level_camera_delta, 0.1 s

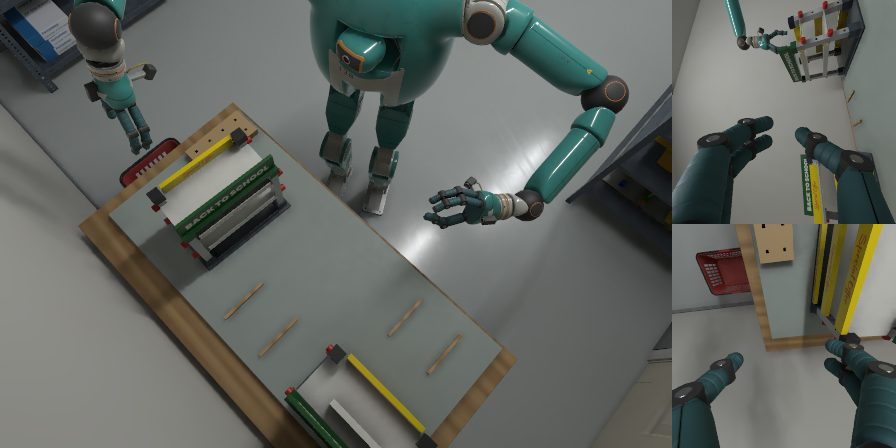R -415 804 492, -17 96 -20, 68 -4 -73, 90, tips 0 -54 145, 12 53 146, -12 53 147. L 223 895 354, -96 -24 -15, -19 94 -29, 24, tips 0 21 146, 12 -20 147, -12 -20 147. Base. Camera 1092, 1 94 34, 100 -1 0

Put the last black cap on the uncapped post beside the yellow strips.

R493502514501500500501t500500500i500500500m500500501 L500500500t500500500i500500500m500500500 B500500500
